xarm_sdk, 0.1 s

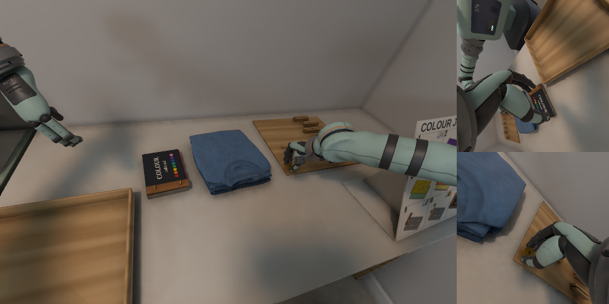R 544 -435 24, 0 0 -100, 98 -21 0, 17, tips 13 23 104, 18 52 105, 3 53 105. L 649 102 180, 36 -29 -89, 90 36 24, 56, tips 12 -5 104, 18 -74 105, 4 -74 105. Base. Head -24 26. Camera 245 -39 453, 64 -37 -68, -39 -91 13
right.set_servo_cartesian([544.3, -435.1, 23.5, -179.8, 0.2, 78.0])
right.set_gripper_position(183)
right.move_thumb(12.9, 22.7, 104.4)
right.move_index(17.6, 52.0, 105.1)
right.move_middle(3.0, 53.3, 105.5)
left.set_servo_cartesian([649.0, 101.6, 180.0, 164.6, 22.8, 105.6])
left.set_gripper_position(594)
left.move_thumb(12.4, -4.8, 104.2)
left.move_index(18.1, -73.8, 105.4)
left.move_middle(3.5, -73.7, 105.4)
base.move(0.0, 0.0, 0.0)
head.move(-24.1, 26.1)

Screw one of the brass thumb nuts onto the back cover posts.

right.set_servo_cartesian([544.6, -435.4, 27.5, -179.8, 0.4, 78.1])
right.set_gripper_position(15)
right.move_thumb(13.8, 37.6, 100.2)
right.move_index(17.6, 43.5, 102.1)
right.move_middle(3.1, 48.4, 103.8)
left.set_servo_cartesian([648.9, 101.6, 180.2, 164.6, 22.8, 105.6])
left.move_thumb(12.4, -4.7, 104.1)
left.move_index(18.0, -74.0, 105.4)
left.move_middle(3.6, -73.9, 105.4)
head.move(-24.1, 26.0)
